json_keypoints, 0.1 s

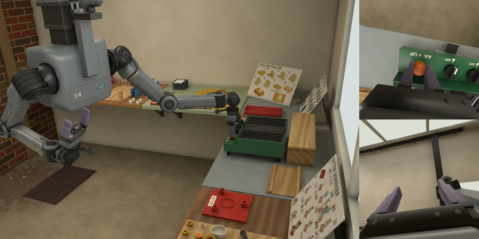R 233 -201 487, 45 2 89, -19 98 7, 94. L 462 656 124, -1 -1 -100, -24 97 0, 29. Base. Camera 1216 -931 932, -53 76 -38, 83 56 -5
{"right": {"points": [179.1, -203.2, 379.5, 243.5, -256.9, 482.6, 222.2, -145.2, 491.0]}, "left": {"points": [462.2, 656.3, 243.6, 455.7, 679.5, 123.5, 467.4, 631.8, 123.7]}, "base": [0.0, 0.0, 0.000]}

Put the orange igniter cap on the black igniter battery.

{"right": {"points": [179.1, -203.2, 379.6, 243.4, -256.9, 482.7, 222.1, -145.2, 491.1]}, "left": {"points": [462.4, 656.3, 239.1, 456.8, 675.7, 119.0, 466.6, 635.7, 119.1]}, "base": [0.2, 0.2, 0.000]}
